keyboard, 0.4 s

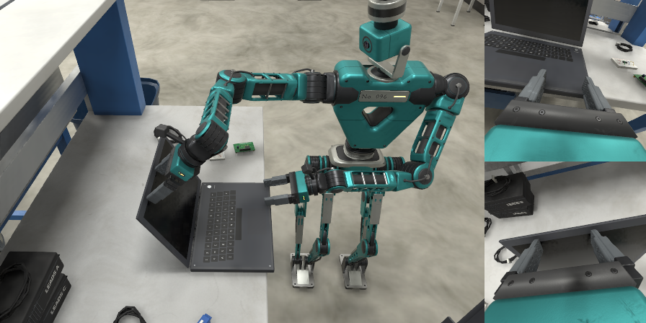R -219 656 668, -70 71 1, 1 0 100, 94. L 77 837 810, -97 23 1, 1 0 100, 71. Camera 870, 0 66 75, 100 1 0

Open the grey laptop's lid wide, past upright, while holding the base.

R> a13 f6 w1
